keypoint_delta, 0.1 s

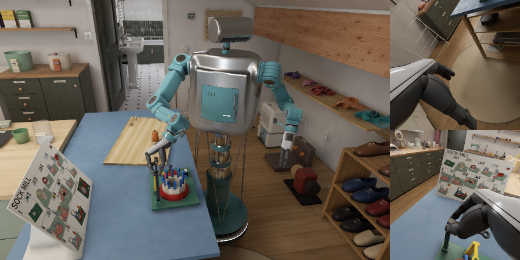R -145 610 823, 7 85 -52, -99 -1 -16, 1, tips 16 34 124, 16 55 126, 7 45 63. L 456 705 1093, 2 99 15, 29 -14 94, 96, tips 15 12 123, 21 -106 124, 4 -106 125. Base. Camera 794, 1 45 89, 100 -1 0

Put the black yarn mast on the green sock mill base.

R500505500496500499504500501t503518494i503482492m500500500 B500500500
